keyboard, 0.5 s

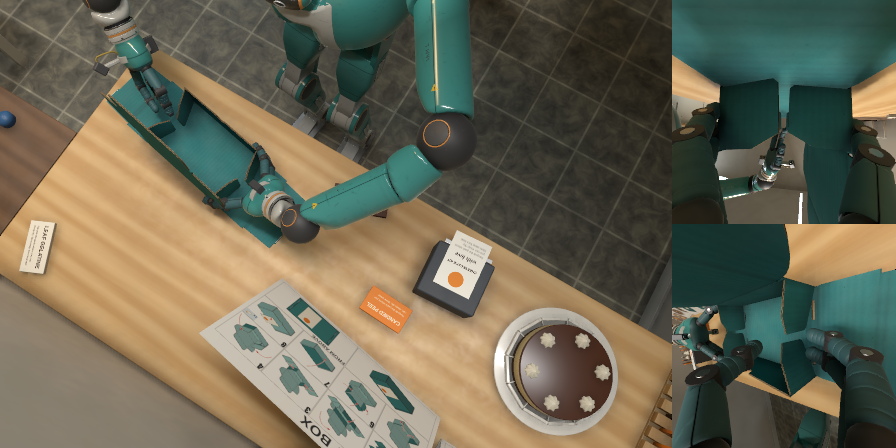R -370 1028 477, 30 72 -63, -55 67 50, 48, tips 0 -33 146, 12 32 147, -12 32 147. L -219 1062 336, -63 53 57, -68 -3 -73, 126, tips 0 78 143, 12 -74 146, -12 -72 146. Base. Camera 1105, -1 98 21, 100 1 0

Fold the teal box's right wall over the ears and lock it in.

R> a69 f5 w54 i10 q6 j1 x8 index 0 -1 0 middle 0 -1 0 L> d1 f1 x7 thumb 0 -3 -1 index 0 -1 0
